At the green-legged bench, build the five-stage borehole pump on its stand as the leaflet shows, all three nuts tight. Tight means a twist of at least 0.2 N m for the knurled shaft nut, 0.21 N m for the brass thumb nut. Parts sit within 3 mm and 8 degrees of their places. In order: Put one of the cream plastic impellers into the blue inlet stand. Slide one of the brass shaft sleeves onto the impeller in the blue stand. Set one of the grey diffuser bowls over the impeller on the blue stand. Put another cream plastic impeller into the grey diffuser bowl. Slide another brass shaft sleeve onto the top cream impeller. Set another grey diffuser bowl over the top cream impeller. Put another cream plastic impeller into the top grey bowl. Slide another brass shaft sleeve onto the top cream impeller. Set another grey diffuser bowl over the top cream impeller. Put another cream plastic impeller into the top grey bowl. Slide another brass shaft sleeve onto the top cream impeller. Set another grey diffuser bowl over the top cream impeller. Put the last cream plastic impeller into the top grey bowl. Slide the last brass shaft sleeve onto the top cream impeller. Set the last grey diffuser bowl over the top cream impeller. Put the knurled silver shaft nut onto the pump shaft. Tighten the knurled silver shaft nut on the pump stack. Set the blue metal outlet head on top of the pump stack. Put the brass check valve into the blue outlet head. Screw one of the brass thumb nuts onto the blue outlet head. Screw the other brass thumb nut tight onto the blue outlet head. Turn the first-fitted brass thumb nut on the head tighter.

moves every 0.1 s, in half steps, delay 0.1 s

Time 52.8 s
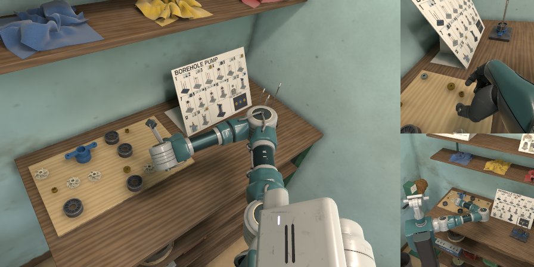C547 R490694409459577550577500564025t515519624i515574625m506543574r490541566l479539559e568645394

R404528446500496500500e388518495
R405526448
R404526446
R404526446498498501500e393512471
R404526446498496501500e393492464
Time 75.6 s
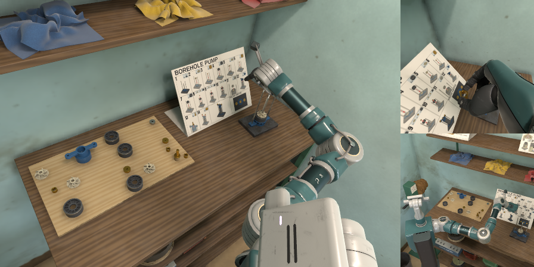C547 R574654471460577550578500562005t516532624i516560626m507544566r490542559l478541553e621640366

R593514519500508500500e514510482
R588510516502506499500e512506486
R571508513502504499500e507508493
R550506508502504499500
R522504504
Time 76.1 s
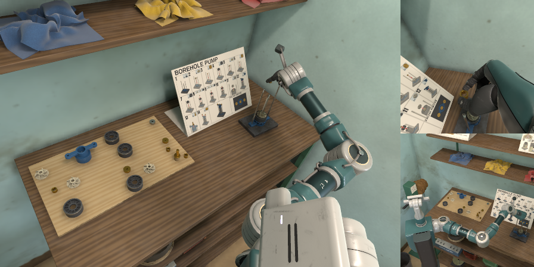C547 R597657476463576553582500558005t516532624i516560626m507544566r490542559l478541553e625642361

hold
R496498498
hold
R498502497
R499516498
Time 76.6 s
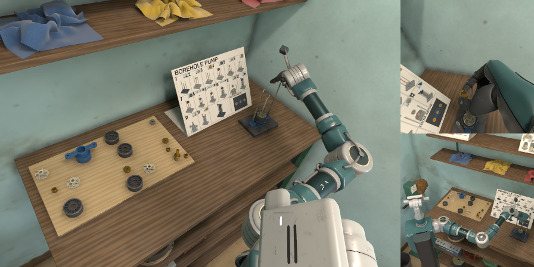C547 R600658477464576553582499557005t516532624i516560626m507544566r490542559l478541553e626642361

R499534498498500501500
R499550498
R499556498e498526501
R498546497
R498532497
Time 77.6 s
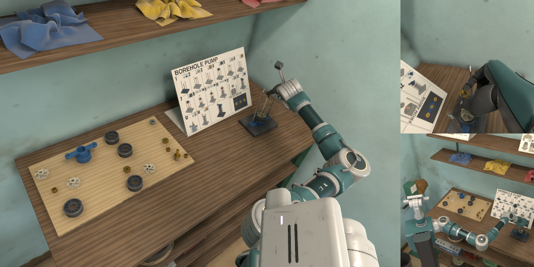C547 R601674477463577553582500557005t516532624i516560626m507544566r490542559l478541553e627648359

R496530498
R498540497e495526504
R499548498
R499566498
R498578497
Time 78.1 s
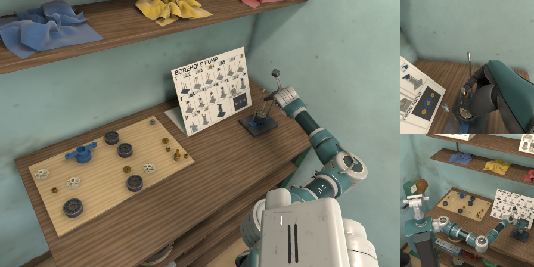C547 R600684477463576553582501557005t516532624i516560626m507544566r490542559l478541553e627653359

R498572497e492532503
R498556497e490530507
R498536497e492522506
R498522497t501504499i500496498m500500501r500500501
R498510497t500501500i500499500r500500501
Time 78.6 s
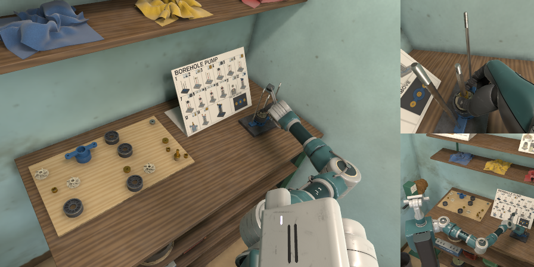C547 R600700477463576553582501557005t516532624i516560626m507544566r490542559l478541553e626659358

Rt500499500i500501500m500500499r500500499
Ri500501500m500500499r500500499
Rt500498500i500502500
Rt500497500i500503500
Rt500496500i500504500
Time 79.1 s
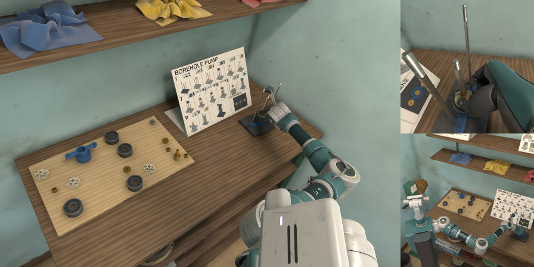C547 R600701477463576553582501557008t516530625i516562626m507544565r490542559l479541553e626660358

Rt499498500i499504500m500500502r500500502l500500502
Rt499500500i499502500r500499505l501498503
Rm500498505l501498503
Rr500499505l501498503
Rm500498504r500500502l500500502
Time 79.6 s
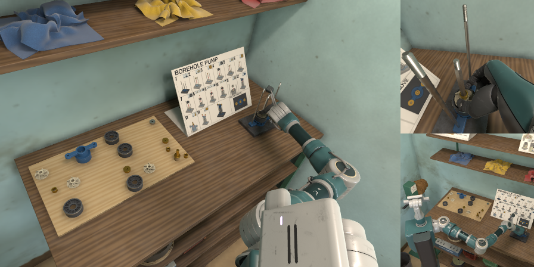C547 R600701477463576553582501557012t515528625i515566626m507543568r490541563l479539556e626660358

Rm500500502r500500502
Rm500500502l500500501
Rm500501502r500500501l500500501
R498496497l500500501
R501480492
R507458485m499501501
R509430479
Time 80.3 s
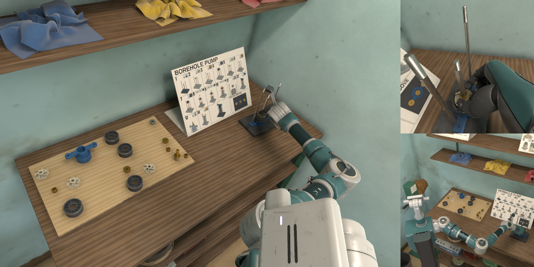C547 R601700477463577553582501557011t515528625i515566626m507542573r490541566l478539559e626659358

R512408476m500501501e515462487
R507394483m500501501e508462497
R499388491e501460504
R483390490e497454510
R469402481500498500500t500498500i500501500e499458506
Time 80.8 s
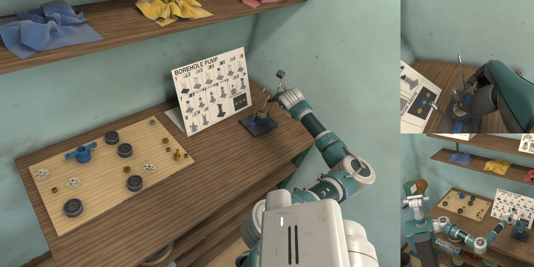C547 R603677473463577553582501557012t515528625i515566626m506543574r490541566l478539559e630649355

R445442461500494500500t500492500i500507500e503478498
R423482445502492499500t500487500i500512500e507496490
R410510434502490499500t500484500i500516500
R408520434500490500500t500484500i500516500
R408526434498490501500i500511499
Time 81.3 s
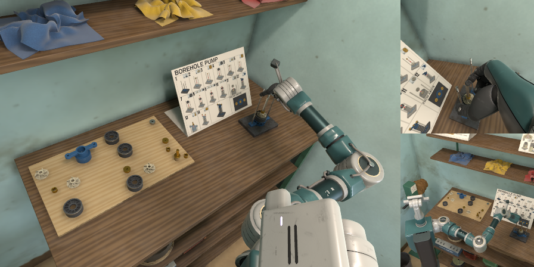C547 R589665462461576551580500561029t515516625i515578626m506544574r490541566l478539559e631644352

R409526435500490500500
R408524434500490500500
R408524434499490498500e489520515
R408524434499490498500e485522523
R406524435498490501500e481516528
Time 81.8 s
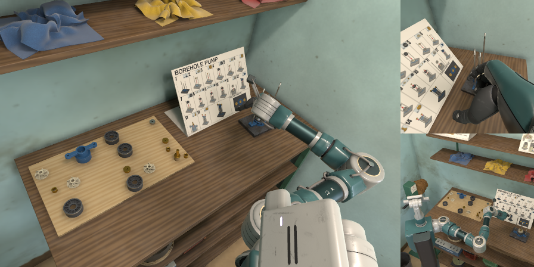C547 R565671446457577548574500567046t515505625i515589625m506544574r490541566l478539559e631645353

R408524434498490501500e479502532
R408526434500490500500e471502538
R409524435500490500500e466502545
R406522435500490500500e459496552
R408526434499492498500e447498560
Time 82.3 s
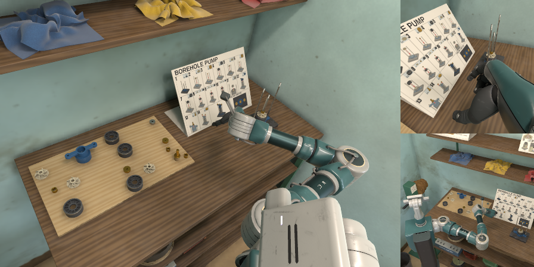C547 R542677429453576544568500573046t515505625i515589625m506544574r490541566l478539559e625647361

R408524434499492498500e440502563
R408524434500490500500
R408524434500490500500
R409524432500490500500
R408524434498490501500
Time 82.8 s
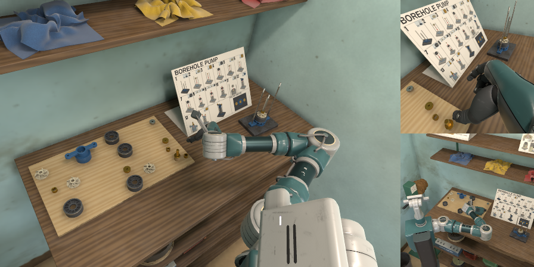C547 R519684413450576541563499578046t515505625i515589625m506544574r490541566l478539559e608646378

R408524434498490501500
R409524432499490498500
R409524432499490498500
R411524431500492500500
R411524431500492500500
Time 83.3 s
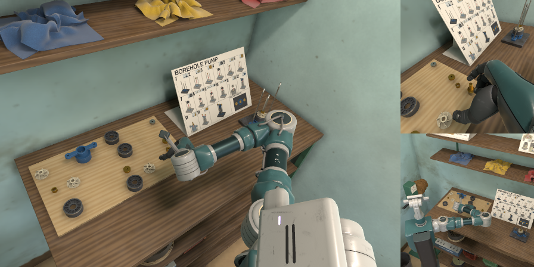C547 R495690396447577536556500583046t515505625i515589625m506544574r490541566l478539559e579645392

R411522431500490500500
R411522431498490501500e377500500
R414522432498490501500
R412522433500490500500
R414524432500490500500
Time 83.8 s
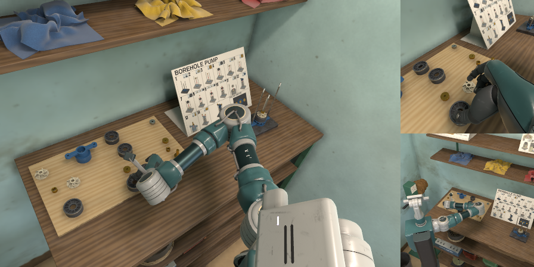C547 R474695381445577532550500587046t515505625i515589625m506544574r490541566l478539559e545645394

R412522430500490500500e395504467
R414522432500490500500e394482458
R414522432500490500500
R412520433498490501500
R416522435498490501500
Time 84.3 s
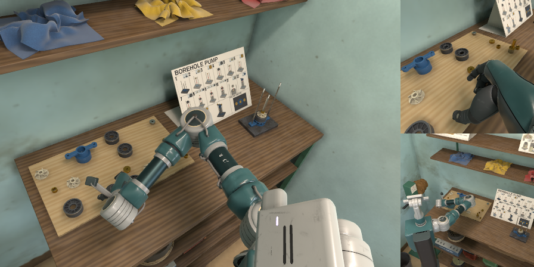C547 R449702363442577527542499591046t515505625i515589625m506544574r490541566l478539559e516644384

R422520440500492500500
R440516452500494500500
R459510463500494500500
R482504481
R495500494
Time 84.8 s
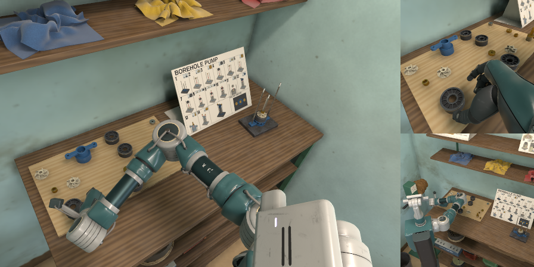C547 R430707350441577523536499593046t515505625i515589625m506544574r490541566l478539559e500647372

Re491464494
hold
hold
hold
hold
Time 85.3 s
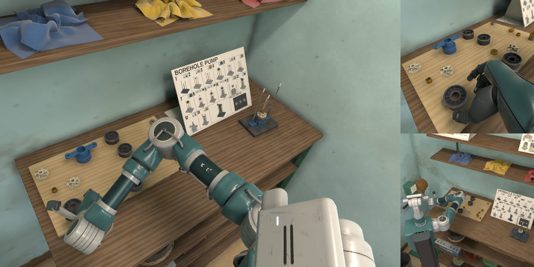C547 R430707349440577523535499594046t515505625i515589625m506544574r490541566l478539559e498643371

hold
R503498498
R505498496
hold
hold
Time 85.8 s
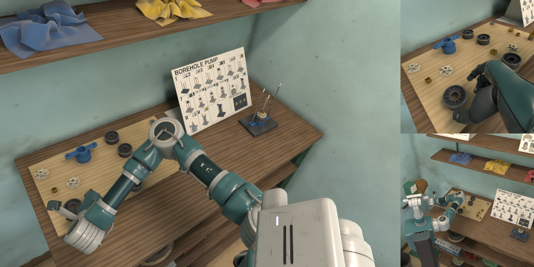C547 R430707349441577523535499594046t515505625i515589625m506544574r490541566l478539559e498643371

hold
R494506502
R485516506500500503500
R479524508
R479528505
R487526502
